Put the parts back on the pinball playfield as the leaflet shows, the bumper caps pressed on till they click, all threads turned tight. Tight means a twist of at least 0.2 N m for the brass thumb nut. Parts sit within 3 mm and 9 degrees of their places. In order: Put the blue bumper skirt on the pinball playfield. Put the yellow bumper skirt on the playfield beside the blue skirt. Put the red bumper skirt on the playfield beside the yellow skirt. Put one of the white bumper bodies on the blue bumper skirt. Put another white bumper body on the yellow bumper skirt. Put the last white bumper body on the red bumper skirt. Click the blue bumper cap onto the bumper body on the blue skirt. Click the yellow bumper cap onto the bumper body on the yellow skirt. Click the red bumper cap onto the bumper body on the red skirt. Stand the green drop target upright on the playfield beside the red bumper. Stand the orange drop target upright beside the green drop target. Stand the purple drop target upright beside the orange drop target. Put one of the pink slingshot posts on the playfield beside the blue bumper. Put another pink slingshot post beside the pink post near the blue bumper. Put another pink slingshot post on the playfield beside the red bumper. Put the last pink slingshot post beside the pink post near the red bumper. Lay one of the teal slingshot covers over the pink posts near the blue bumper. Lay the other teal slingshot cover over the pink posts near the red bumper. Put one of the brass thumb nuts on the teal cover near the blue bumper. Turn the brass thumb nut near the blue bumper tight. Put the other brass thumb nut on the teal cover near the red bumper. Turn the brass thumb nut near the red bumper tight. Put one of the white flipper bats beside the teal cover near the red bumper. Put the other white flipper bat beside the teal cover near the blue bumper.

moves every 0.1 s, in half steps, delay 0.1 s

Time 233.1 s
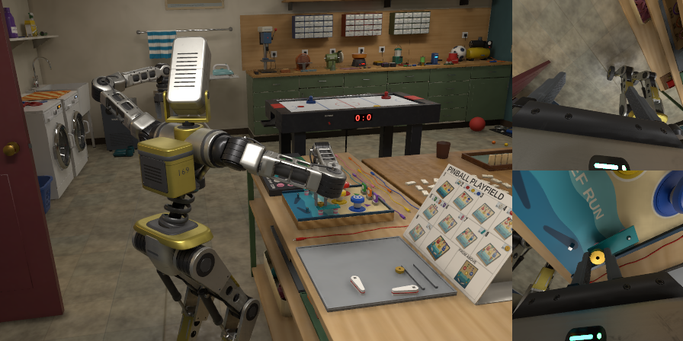C519 R558668639500600500598500479025e555618567 L396601738500600500576500435110e346558688

R500500500498606501500
R500500500500606500500
R500500500500604500500
R500500500500604500500
R500500500500606500500
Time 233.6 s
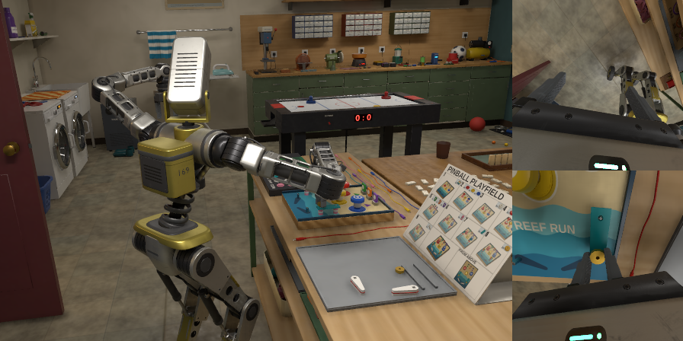C519 R558668639500600500536500407025e554620567 L397601738500600500576500435110e346558688

R500500500500606500500
R500500500500606500500
R500500500500606500500
R500500500500598500500
R500500500500562500500
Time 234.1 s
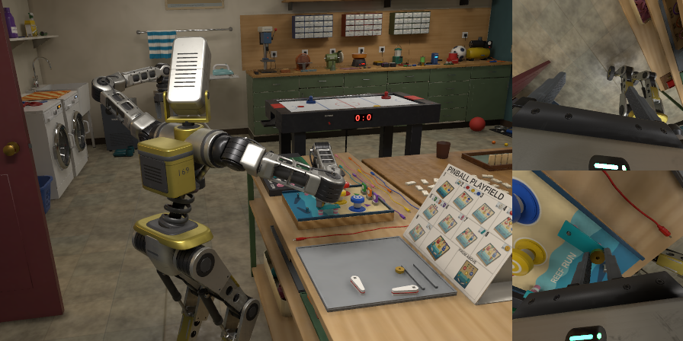C519 R558668639500600500442500419025e554622568 L396601738500600500576500435110e346558688

hold
R500500500500504500500
hold
hold
R500500500500454500510
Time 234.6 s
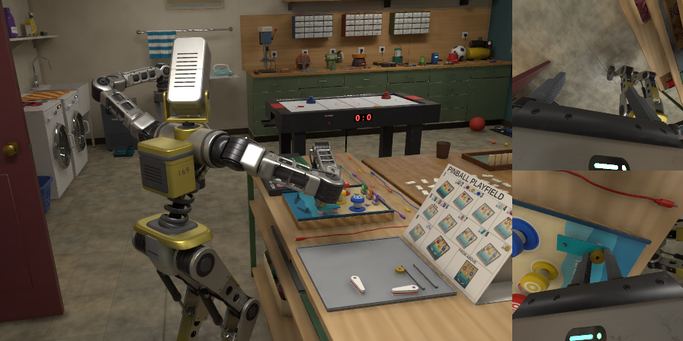C519 R558668639500600500422500438025e554623568 L396601738500600500576500435110e346558688

R500500500500408500500
R500500500500390500500
R500500500500390500500
R501498502500390500500
R500500500500390500500
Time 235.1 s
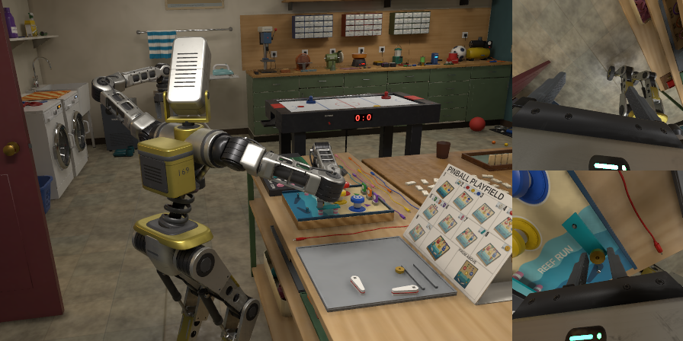C519 R558668639500600500485500401035e554621568 L396601738500600500576500435110e346558688

R500500500500390500500
R500500500500388500500
R500500500500388500500e504484499
R500500500500390500500
R500500500500390500500
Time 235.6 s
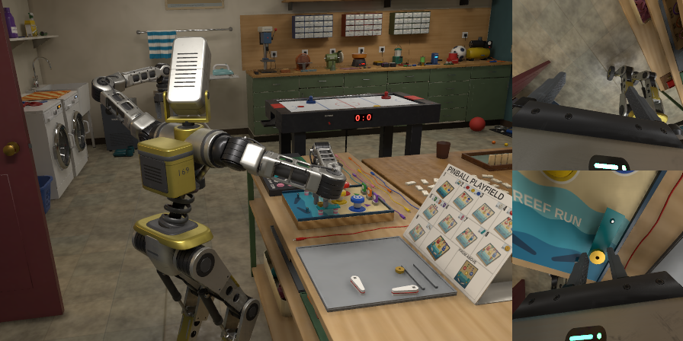C519 R558668639500600500577500437035e555619567 L397601738500600500576500435110e346558688

R500500500500390500500
R500500500500390500500
R500500500500390500500
R500500500500390500500
R500500500500388500500
